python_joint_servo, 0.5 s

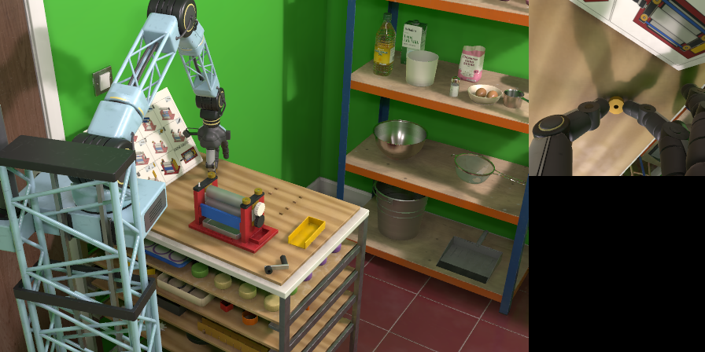R joints 5 56 2 94 -4 29 -10, 775 -37 37, 3 0 -100, 99 16 3, 18, tips 0 -23 175, 30 96 175, 0 18 177, -30 96 176. Torso joints 685. Base. Camera -1364 -823 1347, 83 23 -51, 27 -96 0
arm.servo_j([0.082, 0.974, 0.041, 1.637, -0.062, 0.505, -0.168])
arm.gripper.move(0.018)
arm.move_thumb(0.000, -0.023, 0.175)
arm.move_index(0.030, 0.096, 0.175)
arm.move_middle(0.000, 0.018, 0.177)
arm.move_ring(-0.030, 0.096, 0.176)
torso.move(0.685)
base.move(0.000, 0.000, 0.000)

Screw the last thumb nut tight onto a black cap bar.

arm.servo_j([0.151, 0.806, 0.112, 1.786, -0.160, 0.535, -0.385])
arm.gripper.move(0.003)
arm.move_thumb(0.000, -0.010, 0.171)
arm.move_index(0.030, 0.095, 0.176)
arm.move_middle(0.000, 0.001, 0.170)
